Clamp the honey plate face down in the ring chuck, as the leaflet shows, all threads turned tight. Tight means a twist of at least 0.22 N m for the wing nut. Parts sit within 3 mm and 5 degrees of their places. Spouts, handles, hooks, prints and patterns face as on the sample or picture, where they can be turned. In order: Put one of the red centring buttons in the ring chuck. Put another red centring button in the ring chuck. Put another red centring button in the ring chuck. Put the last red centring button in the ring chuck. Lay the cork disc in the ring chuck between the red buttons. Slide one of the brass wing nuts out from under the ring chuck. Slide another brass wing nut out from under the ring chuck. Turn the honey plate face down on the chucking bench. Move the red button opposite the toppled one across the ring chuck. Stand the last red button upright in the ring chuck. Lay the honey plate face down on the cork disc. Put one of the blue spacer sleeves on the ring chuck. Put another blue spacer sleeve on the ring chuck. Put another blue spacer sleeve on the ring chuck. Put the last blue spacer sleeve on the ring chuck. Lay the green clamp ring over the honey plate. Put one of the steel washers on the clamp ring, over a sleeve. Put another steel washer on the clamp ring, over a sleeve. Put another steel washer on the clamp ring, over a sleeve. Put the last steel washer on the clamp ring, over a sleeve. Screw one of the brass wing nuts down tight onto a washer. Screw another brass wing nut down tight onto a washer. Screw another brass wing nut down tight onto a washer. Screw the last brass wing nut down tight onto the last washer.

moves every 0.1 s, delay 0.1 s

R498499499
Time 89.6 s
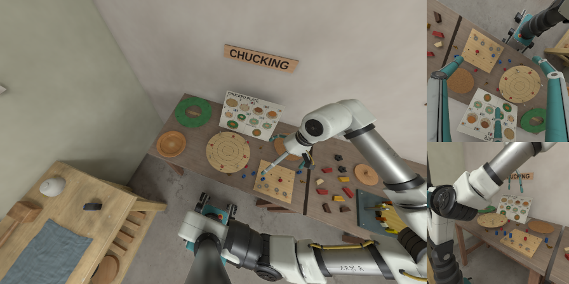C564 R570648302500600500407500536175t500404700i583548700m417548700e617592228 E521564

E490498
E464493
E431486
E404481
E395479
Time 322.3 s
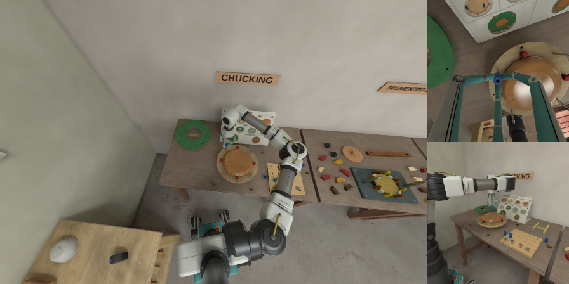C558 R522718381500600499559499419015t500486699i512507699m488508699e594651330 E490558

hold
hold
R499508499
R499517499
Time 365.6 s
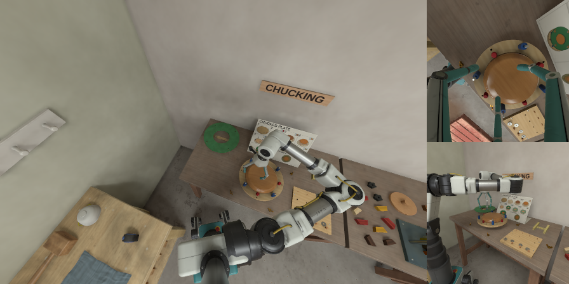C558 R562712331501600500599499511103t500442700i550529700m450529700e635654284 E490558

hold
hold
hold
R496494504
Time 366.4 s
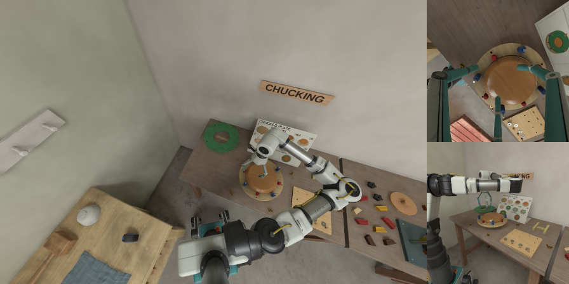C558 R560711334501600500599499511103t500442700i550529700m450529700e633654288 E490558

R465509564
R461510568
R461510570e457504552
R460510570
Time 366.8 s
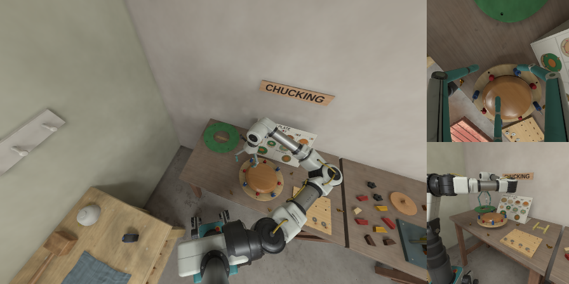C558 R551713353501600499599499511103t500442700i550529700m450529700e622657305 E490558

R460510571
R460510571502500501500
R460510571
R461510571
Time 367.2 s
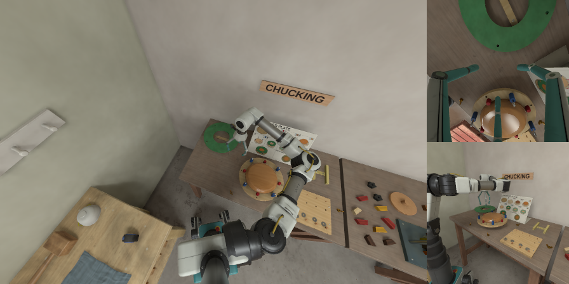C558 R538717375501600498599499511103t500442700i550529700m450529700e606657321 E490558

R461510570
R461511570
R462512569
R466516561
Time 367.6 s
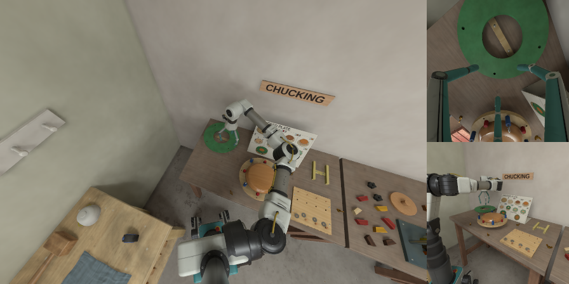C558 R526720398500600499599500510103t500442700i550529700m450529700e586658333 E490558

R471520551
R481523534
R489523520
R495516509
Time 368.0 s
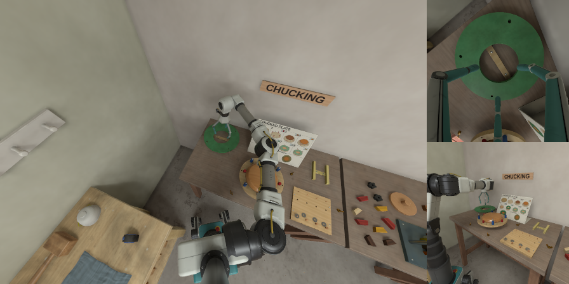C558 R517726415500600499599500511103t500442700i550529700m450529700e565658340 E490558

R498508503
hold
hold
hold
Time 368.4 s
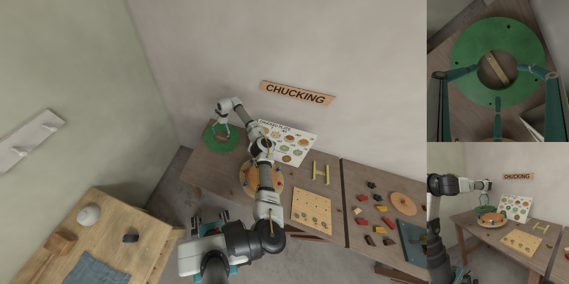C558 R516731418500600500599500511103t500442700i550529700m450529700e562660340 E490558

hold
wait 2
R500507498
R500515498
R500525498
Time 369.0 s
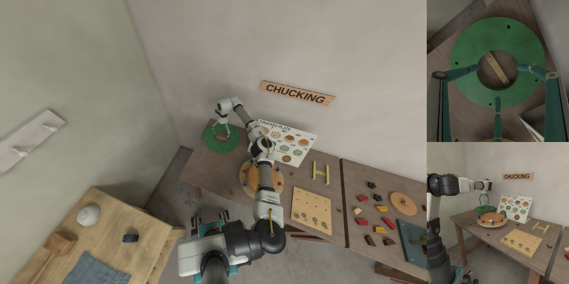C558 R516731418500600500599500511103t500442700i550529700m450529700e562660340 E490558

R500530498
R500529498
R500526498
R500521498
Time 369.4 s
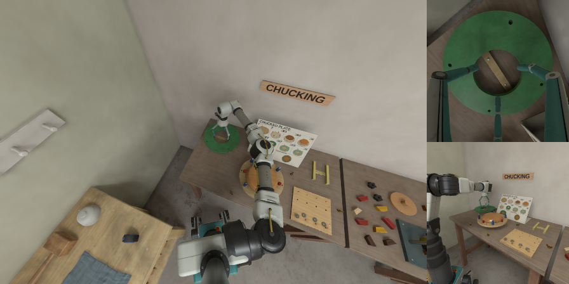C558 R516740418500600500599500511103t500442700i550529700m450529700e562664340 E490558

R499518499t500496500i503502500m497502500
R499513498t500491500i508505500m492505500
R499508499t500488500i510506500m490506500
Ri511506499m489507499
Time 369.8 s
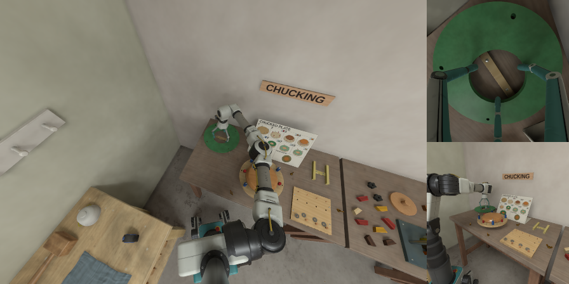C558 R516747418500600500599500511107t500439700i551530700m449530700e561667340 E490558

Rt500488499i513507499m487508499
Rt500486499i515509499m485509499
Rt500485498i517510498m483510498
Rt500483498i519511498m481511498
Rt500481497i521512497m480513497
